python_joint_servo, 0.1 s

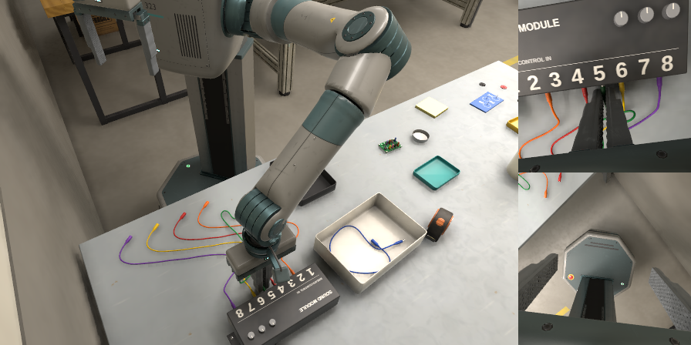R joints 142 15 -103 120 -43 71 -90, 361 7 331, 0 0 -100, 0 -100 0, 128. L joints -63 135 34 90 -67 55 -102, 633 421 29, 0 -1 -100, 76 -65 0, 5. Torso joints 635. Camera 973 540 793, -63 -22 -74, -32 95 -1
right.servo_j([2.478, 0.264, -1.801, 2.090, -0.755, 1.240, -1.567])
right.gripper.move(0.128)
left.servo_j([-1.100, 2.355, 0.587, 1.569, -1.168, 0.966, -1.787])
left.gripper.move(0.005)
torso.move(0.635)

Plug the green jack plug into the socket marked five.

right.servo_j([2.477, 0.263, -1.801, 2.089, -0.755, 1.240, -1.567])
left.servo_j([-1.101, 2.356, 0.587, 1.561, -1.170, 0.967, -1.791])
left.gripper.move(0.000)
